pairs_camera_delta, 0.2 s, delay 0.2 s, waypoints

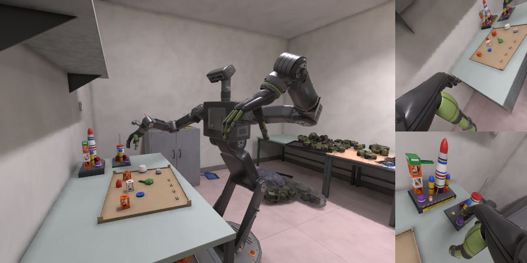R -471 113 1292, -16 98 -9, -81 -9 57, 70, tips 15 5 124, 23 89 125, 6 91 126, -10 41 66, -22 39 59. L 144 14 536, -1 99 15, 100 2 -6, 96, tips 15 12 123, 21 -106 124, 4 -106 125, -13 -107 122, -28 -104 102. Base. Camera 459, 0 -99 -15

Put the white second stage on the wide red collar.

R: position x=+60 y=+48 z=-53 rotation rx=+2.5 ry=-14.7 rz=-3.7 grip=-20 thumb thumb_x=+1 thumb_y=+16 thumb_z=+0 index index_x=+0 index_y=-8 index_z=+0 middle middle_x=+0 middle_y=-8 middle_z=-1 ring ring_x=+0 ring_y=+0 ring_z=-2 little little_x=+1 little_y=+0 little_z=-2 | L: position x=+0 y=+0 z=+0 | base forward=+0 left=+0 turn_left=+0.0
